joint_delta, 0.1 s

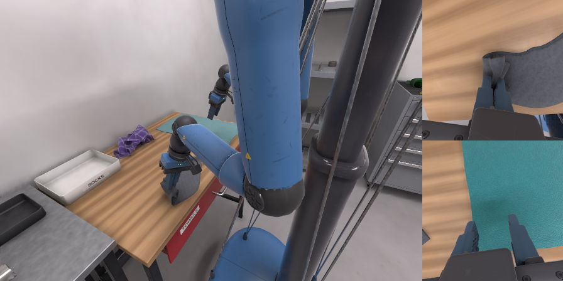R joints 13 -14 125 5 -91 -14, 405 -273 982, 34 1 -94, 2 -100 0, 44. L joints -26 -22 117 -17 -85 0, 333 167 902, 26 20 -94, -40 -87 -30, 6. Torso joints 812. Base. Camera -48 518 1361, 44 -74 -50, -87 -49 -4

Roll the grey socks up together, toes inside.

R501500500501500499500 L336525426357455679494 B500500500
